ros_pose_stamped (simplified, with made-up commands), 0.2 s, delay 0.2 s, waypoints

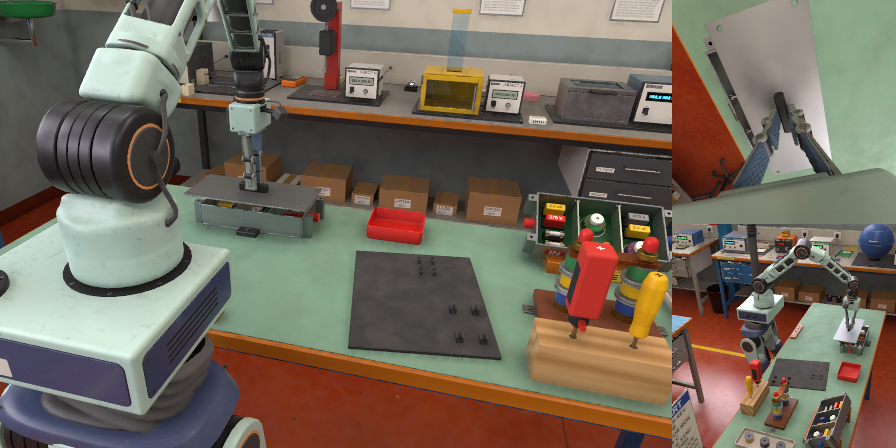R 577 67 121, -2 0 -100, -100 1 2, 15. Base. Camera -426 -371 555, 87 20 -45, 24 -97 3
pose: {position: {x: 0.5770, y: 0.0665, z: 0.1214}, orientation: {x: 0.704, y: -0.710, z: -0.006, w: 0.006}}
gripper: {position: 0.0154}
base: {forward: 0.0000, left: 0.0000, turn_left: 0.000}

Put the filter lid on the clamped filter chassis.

pose: {position: {x: 0.5791, y: 0.0668, z: 0.1091}, orientation: {x: 0.705, y: -0.710, z: -0.003, w: 0.002}}
gripper: {position: 0.0000}
base: {forward: -0.0002, left: -0.0002, turn_left: 0.000}
